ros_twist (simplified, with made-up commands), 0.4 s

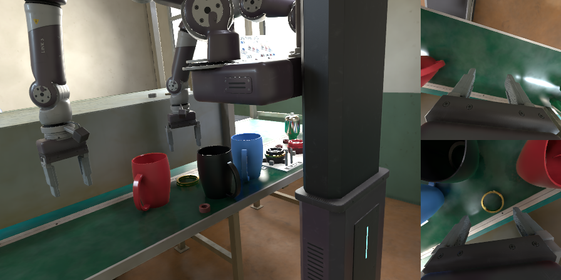R 439 35 905, -1 -1 -100, 35 94 -1, 94. L 288 475 939, 0 0 -100, -9 100 0, 66. Base. Camera -455 627 1197, 76 -60 -25, -64 -76 -9

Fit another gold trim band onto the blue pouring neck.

right_twist: {linear: {x: 0.023, y: -0.017, z: -0.174}, angular: {x: 0.01, y: -0.01, z: 0.02}}
right_gripper: {position: 0.094}
left_twist: {linear: {x: 0.000, y: 0.000, z: 0.000}, angular: {x: 0.00, y: 0.00, z: 0.00}}
left_gripper: {position: 0.066}
cmd_vel: {linear: {x: 0.000, y: 0.000}, angular: {z: 0.000}}
